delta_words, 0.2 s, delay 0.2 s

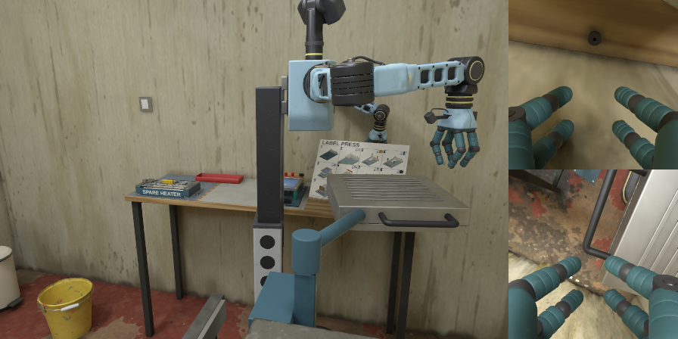R 502 211 887, 0 100 0, -25 0 97, 21, tips 19 -18 131, 19 18 131, -19 18 131, -19 -18 131. L 617 374 1799, 4 94 34, -99 0 11, 38, tips 19 27 131, 19 -27 131, -19 -27 131, -19 27 131. Base. Camera 1426, 0 25 97, 100 2 0

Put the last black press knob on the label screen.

R right 0 close 1t500501500i500500500m500500500r500501500 L down 72 cw 4 open 1t500500500i500500500m500500500r500499500 B500500500
